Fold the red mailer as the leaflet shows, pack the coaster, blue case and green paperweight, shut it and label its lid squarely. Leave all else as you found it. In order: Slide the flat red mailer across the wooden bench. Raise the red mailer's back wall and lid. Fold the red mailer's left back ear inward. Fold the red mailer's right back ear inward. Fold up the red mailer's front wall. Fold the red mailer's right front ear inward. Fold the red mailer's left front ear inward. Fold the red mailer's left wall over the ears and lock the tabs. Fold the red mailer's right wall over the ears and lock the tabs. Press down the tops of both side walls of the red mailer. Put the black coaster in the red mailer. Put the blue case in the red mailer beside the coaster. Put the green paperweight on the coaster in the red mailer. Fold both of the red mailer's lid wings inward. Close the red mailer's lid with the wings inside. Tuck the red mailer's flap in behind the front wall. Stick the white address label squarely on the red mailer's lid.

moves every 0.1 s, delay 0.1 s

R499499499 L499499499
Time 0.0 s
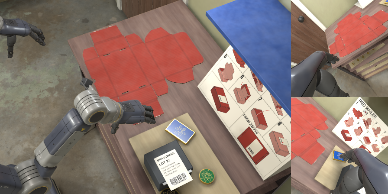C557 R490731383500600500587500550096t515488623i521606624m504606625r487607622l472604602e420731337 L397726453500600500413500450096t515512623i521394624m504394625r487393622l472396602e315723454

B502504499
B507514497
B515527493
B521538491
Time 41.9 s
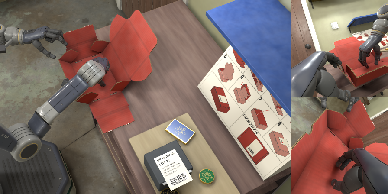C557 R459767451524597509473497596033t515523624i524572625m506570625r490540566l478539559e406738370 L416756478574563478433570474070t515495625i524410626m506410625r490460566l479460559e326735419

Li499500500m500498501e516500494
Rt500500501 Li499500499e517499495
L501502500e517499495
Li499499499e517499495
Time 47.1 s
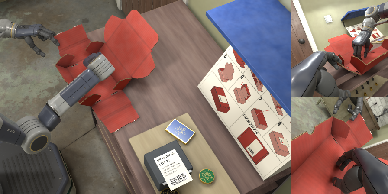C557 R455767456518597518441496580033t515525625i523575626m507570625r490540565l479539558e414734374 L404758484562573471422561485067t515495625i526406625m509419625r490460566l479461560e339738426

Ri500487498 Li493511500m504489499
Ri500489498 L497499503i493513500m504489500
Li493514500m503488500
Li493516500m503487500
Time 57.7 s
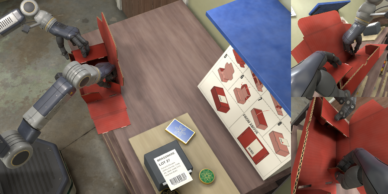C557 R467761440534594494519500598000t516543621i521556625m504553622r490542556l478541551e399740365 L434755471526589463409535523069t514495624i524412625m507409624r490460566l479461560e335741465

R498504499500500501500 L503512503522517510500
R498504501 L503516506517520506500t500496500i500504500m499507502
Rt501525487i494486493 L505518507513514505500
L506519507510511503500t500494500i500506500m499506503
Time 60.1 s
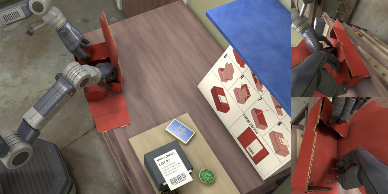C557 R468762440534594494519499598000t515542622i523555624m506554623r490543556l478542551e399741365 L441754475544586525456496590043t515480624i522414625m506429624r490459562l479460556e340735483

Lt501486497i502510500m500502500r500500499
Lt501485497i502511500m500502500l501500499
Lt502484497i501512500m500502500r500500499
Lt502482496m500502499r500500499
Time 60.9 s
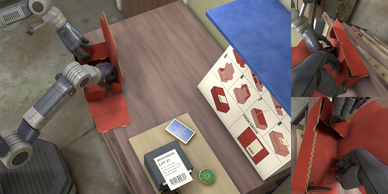C557 R468761440534594494519499598000t515542622i523555624m506554623r490543556l478542551e399741365 L441754475544586524457497590039t514479624i521415625m506434623r490459560l479460554e340735483

L503508507476505501500t501504500i501505500m500488502r500501505
L504508508473505501500t501509501i502501501m500487503
L503506506479503500500t501510501m501489503r500501503l500500502
L502502503490501500500t500506500i502501500
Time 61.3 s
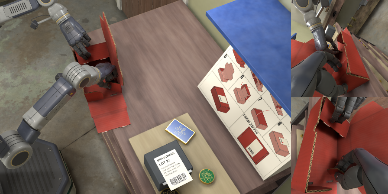C557 R468762440534594494519499598000t515542622i523555624m506554623r490543556l478542551e399741365 L442757477543590490462528588048t515483624i523418626m506421625r490459565l478460557e342733486

Lt500502500i501502500m500499500r500500501
Ll500500501
Li500502500
L500501500502500499500t500495500i500501500m500505500l501501501
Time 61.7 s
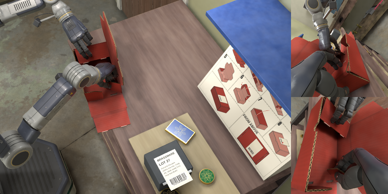C557 R467761440534594494519499598000t515542622i523555624m506554623r490543556l478542551e399741365 L442757477543589486463532587053t515487625i524419626m506419626r490460566l478460558e343733487

L501504499508500500500i499503499m500503499
L502508498515500502500t501493499i499504499m500503499r500500498l501501499
L503510499519500503500l500500498e501496505
L503511502519499503500r500500498e502496506
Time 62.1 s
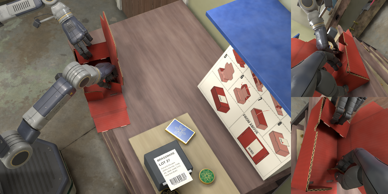C557 R467761439534594494519499598000t515542622i523555624m506554623r490543556l478542551e399740365 L443757476543590498463520591046t515481624i523418625m506423624r490460565l479461558e343732488

L503512504512499502500i501506501
L501511502506500502500r500500499
hold
hold
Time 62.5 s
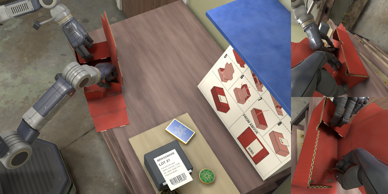C557 R467761440534594494519499598000t515542622i523555624m506554623r490543556l478542551e399740365 L443757477542590509463508592045t515480624i522417625m506423624r490460563l479461557e343732489

Rt503524488i497483492
L501510502502499502500t500499500i501506500
R501502500499500502500 L500507503497500501500t500500501m500499500
R501501501499500503500 L500504505490501500500t500503500i501504500m500498501r500500501l500500501
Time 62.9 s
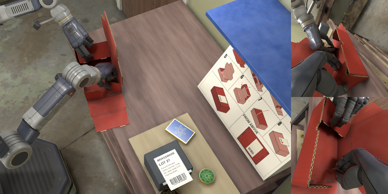C557 R467761439533594494519499598000t516542622i524554624m506554623r490543556l478542551e399740365 L443758477542591506463511592045t515481624i522417625m506423624r490460563l479461557e343732488

R502500501499500503500 L499499505485502500500t500506500i501503500m500497501r500500502l500500502
R501500500499500503500 L499492502484502498500i501500500
R500500498499500502500 L498493500489501498500r500500502
L499497499l500500501
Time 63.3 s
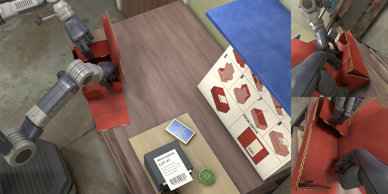C557 R468761440530595493519501598000t516542622i524554624m506554623r490543556l478542551e401740366 L443756478543589486465531589051t515486624i524419625m506420625r491460565l479461559e344732489

hold
hold
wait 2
L499499499
L498499499
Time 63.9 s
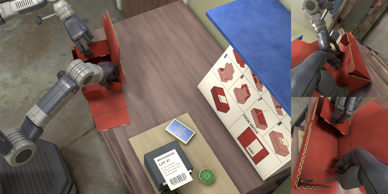C557 R468761440530595493519501598000t516542622i524554624m506554623r490543556l478542551e401740366 L443756478543589486465531588052t515487624i524419625m506420625r491460566l478461560e344732489

Li499501501
hold
hold
L499506499508499501500t500499500
L499512499516498502500t500492500i500504499m500503500r500500499l501500499
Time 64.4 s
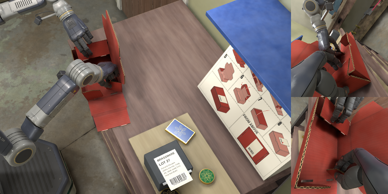C557 R468761440530595493519501598000t516542622i524554624m506554623r490543556l478542551e401740366 L443756478543589487465530589052t515487624i523419626m506420625r491460566l478461560e343732488

L501513499520498502500r500500498l501500498
L502510500520499502500t500493499i500504499m500504499r500500497
L501505501513500501500t500495500i500504500m500504500l500500498
L500503501t500496500
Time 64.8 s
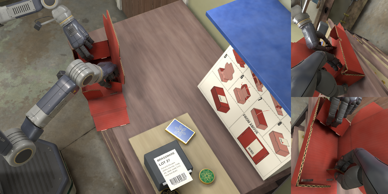C557 R468761440530595493519501598000t516542622i524554624m506554623r490543556l478542551e401740366 L443761479541591513463504593040t515479624i523423625m506424625r491460564l479461558e343732488

Lm500502500r499499499
hold
L500502500501500500500r500499499
L501504501507500500500e499498502
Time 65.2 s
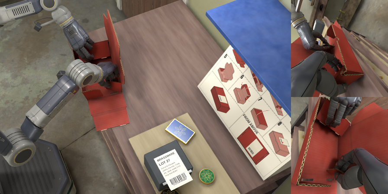C557 R468761440530595493519501598000t516542622i524554624m506554623r490543556l478542551e401740366 L443761479541590515463502593038t515478624i523423625m506426625r490459563l479461557e343732488

L501506501513500500500e499499502
L501506501513499500500e499501499
L500508500511498500500i501504500e498503496
L499511501508499500500i501503500
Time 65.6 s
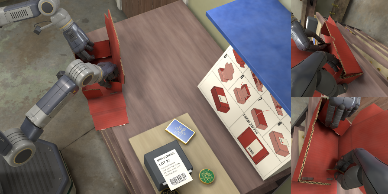C557 R468761440530595493519501598000t516542622i524554624m506554623r490543556l478542551e401740366 L444762479542586530462487591039t515479624i523424625m506426624r490459562l479461557e342733487

Rt504525488i495484492 L499515502505500501500t501496499i501502500
Lt501496499i501502500
L499513505501499503500
Ri503486493 L499508506501499502500i500506500
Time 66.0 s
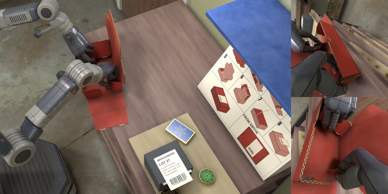C557 R468761440530595493518501598000t515542622i517554624m506554623r490543556l478542551e401740366 L444764479542585533462484591041t514480624i524423625m505424624r490459562l479461557e342733486

R501501499 L498504505
L497503504499500501500t502495499m501504500
L498502504497499500500t502493499i499505499m501505500l500500499
L498501504496499499500t502492499i499506499
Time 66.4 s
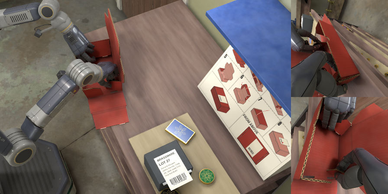C557 R468761440530595493518501598000t516542622i520554624m506555624r490543556l478542551e401740366 L444764480542585531461486591041t514479624i523423625m505424624r490459562l479461556e341733486

L498501504495500499500t502492499i499507499m501506500r500500499
Rt503525487i500485493m499488494 L498500504495500499500t502491499i499508499m501507499l500499499
L498500503495499498500t502490499i499509499m500508499
L498500502t502489498i499510498r500500499
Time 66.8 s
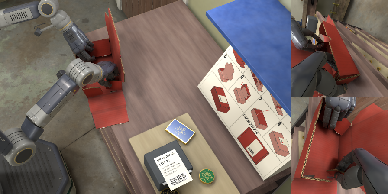C557 R468761441530595493518501598000t515542622i520554624m505555624r490543556l478542551e401740366 L444764481545586525461494592040t514478624i524422625m506423625r490459561l478460555e340734485

Lt503488498i499511498m500509498
Lt504487497m500510497
L499499501t504486497i498512498m500511497r499500499l501500499
L499498501t504485497
hold
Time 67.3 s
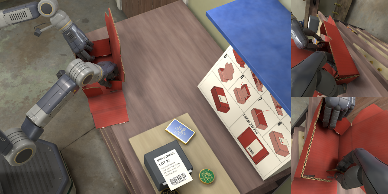C557 R468761440530595493518501598000t515542622i521554624m505555624r490543556l478542551e401740366 L444764481545586525461494592039t514478624i524423625m506424625r490459560l479460555e340734485

L499498501499500500500t504483496i498514498m500512497r500499499l500500499
hold
Lt505481495i498515497m500513496r500499499
hold
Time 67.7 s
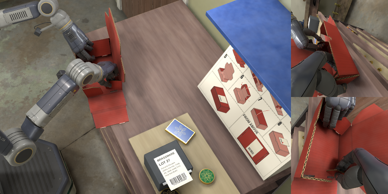C557 R468761440530595493518501598000t515542622i521554624m505555624r490543556l478542551e401740366 L444764481545586524461494592038t514477623i524423626m506424625r490458559l478460553e340734485

Lt505479495i498516497m500514496r500500499l500499499
hold
Rt502524488i500486494m500487493 L499499501497500499500t505478494i497517496m499515496r500500499
Lt505476493i497518496m499516495r500499499
L498498501497499499500
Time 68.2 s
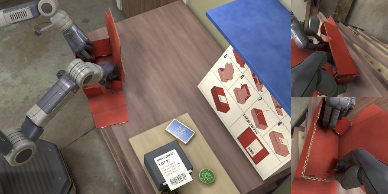C557 R468761440530595493518501598000t515542622i524553624m506555623r490543556l478542551e401740366 L444764481545586523461496592038t514477624i524423626m506424625r490458558l478459553e340734485

L499498501496499499500t507474493i498519496m500517495r500499499l501500499
Rt503525487i496489494 L499498501496500499500t507474492m500518494
Lt507473491i497520495m499518494r500500499
Lt507472491
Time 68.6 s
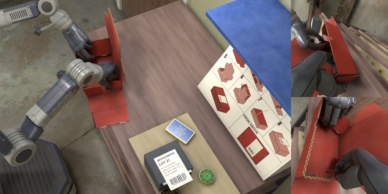C557 R468761440530595493518501598000t515542622i523553623m506556624r490543556l478542551e401740366 L444764481546586521461499592037t514476623i524423626m507425625r490457557l479459552e339734485

hold
hold
L499500501499499500500
L499500501498499499500
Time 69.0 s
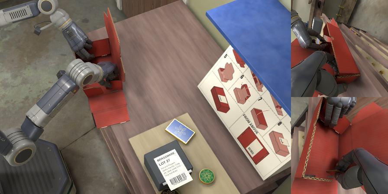C557 R468761440530595493518501598000t515542622i523553623m506556624r490543556l478542551e401740366 L443764481546587519461501592035t516477624i522426625m506427624r490457557l479459552e339734485

L499500501498499499500t504471490i499516496m500513495r500500499l500499499
L499500501498499500500t504468489i499520496m500517495
L500500500498500500500
L500500500498500500500
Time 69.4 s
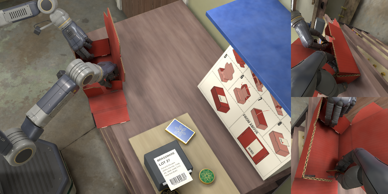C557 R468761440530595493518501598000t515542622i523553623m506556624r490543556l478542551e401740366 L443764481548587516461505592033t516476624i523427625m506428625r490457556l478458551e339734484

L499500500
hold
hold
L500500500500499500500
L500500500499500499500
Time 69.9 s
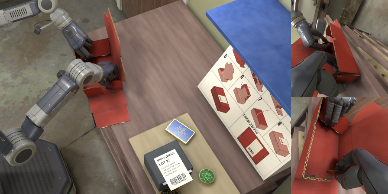C557 R468761440530595493518501598000t515542622i523553623m506556623r490543556l478542551e401740366 L443763481548587514461506592033t516476624i523427625m507428625r490457556l478458551e339734484

L499500500498500499500
Rt505525487i498488495 L499500500
L499499500498499500500
hold
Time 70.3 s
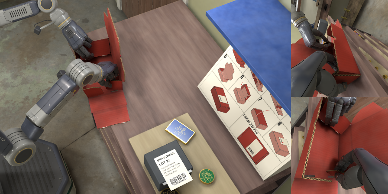C557 R468761440530595493518501598000t515542622i523553624m506556623r490543556l478542551e401740366 L443763481549587511461510592032t516475624i523427625m507428625r490457556l478458551e339735484

L500500500499500500500
hold
hold
R500502498 L500499499506500501500t503477493i499515496m499513495
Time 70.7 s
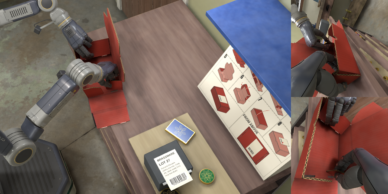C557 R468761440530595493518501598000t515542622i523553624m506556623r490543556l478542551e401740366 L443763481549587510461511592032t515475624i523427625m507428625r490457556l478458551e339735484

L500499499512501503500t501492498i500505499m500504499
R500503498 L500499499514501504500t500501500i500499500m500499500
L499499500513501505500t498500500i501504500m500502501r500502507l501502506
R501503498 L500503502511500505500t498497500i501502500m500500501r500502510l501503509
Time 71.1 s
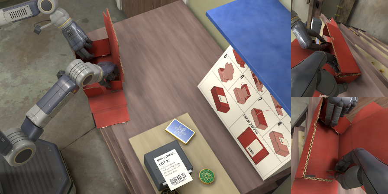C557 R468761440530595493518501598000t515542622i523553624m506556623r490543556l478542551e401740366 L443762481545586524463493593036t516477624i523424626m506427625r490458558l479459552e340733486

L502506503509500504500t500491499i500505499m500503499r500501507l500502507
Rm499486493 L502507504506500503500r500500502l500500502
L501508505504500502500m500504499r500500499l500500499
L500508505
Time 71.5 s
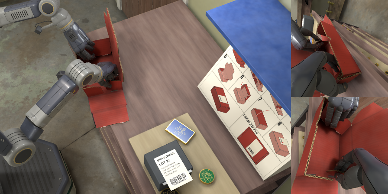C557 R467761440530595493518501598000t515542622i523553624m504556624r490543556l478542551e401740366 L444763482543585531463485592035t515476625i523425625m506427625r490459564l479460558e342732488

L500508505r500500499l500500499
Lt501492499
hold
hold
L501501503490501506500t500496499i500502500m500502500
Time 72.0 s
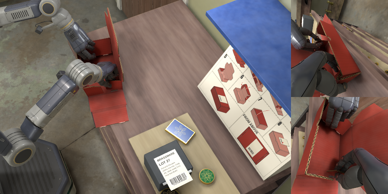C557 R467761441530595494518501598000t514542622i523553624m504556624r490543556l478542551e401740366 L445763483543585531464484592035t515476625i523425625m506427625r490459563l478460557e343732488

L503495503478503511500t500500499i500501500m500501500
Rt506526487m502485492 L505494502476504514500t500502500i500499500m500499500
L505494502479504517500t500503501i500498500m500498500
L504495501483504519500e539471519
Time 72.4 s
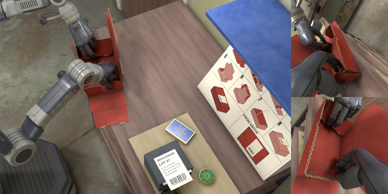C557 R468761441530595493518501598000t516542622i523553624m509555623r490543556l478542551e401740366 L446762483528596503468506595038t515477624i523423625m506426625r490459563l478460557e354724497

L504498500488504519500t500501500
L502503499494503512500i500501500
L500507499i500503500
L499506499500500500500i500504500m500500499
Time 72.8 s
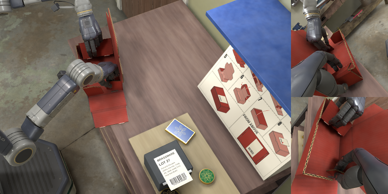C557 R468761440530595493519501598000t516542622i523553624m509555623r490543556l478542551e401739366 L446762483506599487471514595041t514480625i523423625m506424625r490459562l478460557e365716500

hold
Lt501499500r500501502
hold
L499505500t501500500i500499500m500498501r500501503
L499507500501501501500
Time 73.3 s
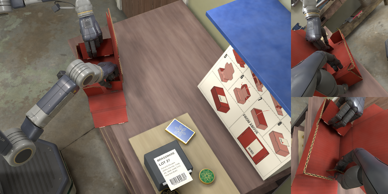C557 R468761440530595493519501598000t516542622i523553624m509555623r490543556l478542551e401739366 L446762482507599488471514595041t515480625i523425625m506424624r490459562l478460557e365716500

Rt505526486i498489495 L499510500503502502500t501501499i500499499m500499500r500501504
L500513499505502502500
L500515499505502502500
Lt499500500
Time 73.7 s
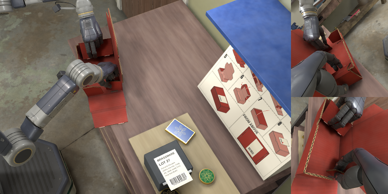C557 R468761440530595493519501598000t517542622i524553624m509555623r490543556l478542551e401739366 L447763482506600493474509596043t516481624i523424624m506423624r490460559l478460557e366716500

R500503499
Lt499498501i499500501r500500507
Lt500497501m500501500
L498507503498500501500t500501501i500498501m500499501r500501507l500500501
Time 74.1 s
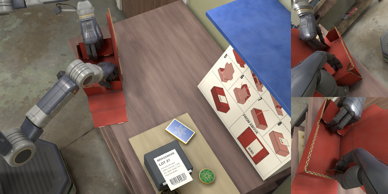C557 R468761440530595493518501598000t517542622i524553624m509555623r490543556l478542551e401739366 L447764482506600495475507597046t515484625i522423625m506423624r490459562l478460557e367716499

L497501504493500499500t500502500r500502507
L496495505487500496500i501498500m500498500l500500501
Rt506526486m496485492 L495491506484500495500i501499500r500502505l501500501
L495489506485500495500t500500499r500501503
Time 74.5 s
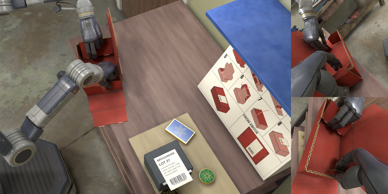C557 R468761440530595493518501598000t516542622i524553624m509556623r490543556l478542551e401740366 L446762482509598482477520595050t515486625i523421625m506421625r490459570l478460558e366716499

L497497503491500497500r500501503
Rm502487493 L498509499l500500501
Rm504489494 L499516497r500502500
L499520498500500501500r500502500
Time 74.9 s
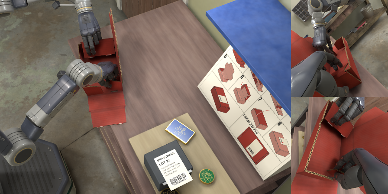C557 R468761440530595493518501598000t516542622i524554624m503555623r490543556l478542551e401739366 L446761483514595471478531593050t515486624i523420626m506421625r490460569l479461559e366717499

Rm501487493 L498519499r499500500
hold
Li501501500
Lt501498501r501502505
